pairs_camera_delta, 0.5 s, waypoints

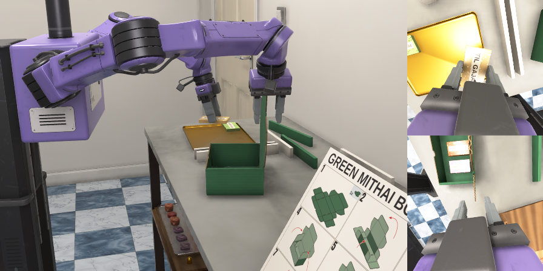R 159 -47 1255, 1 83 56, 100 -4 4, 43. L 38 -67 1785, 28 94 21, -27 29 -92, 55. Base. Camera 539, -3 -96 -27

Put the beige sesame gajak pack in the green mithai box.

R: position x=+0 y=+0 z=+0 | L: position x=+31 y=+52 z=-212 rotation rx=-0.8 ry=-6.8 rz=-1.8 grip=-2 | base forward=+0 left=+0 turn_left=+0.0
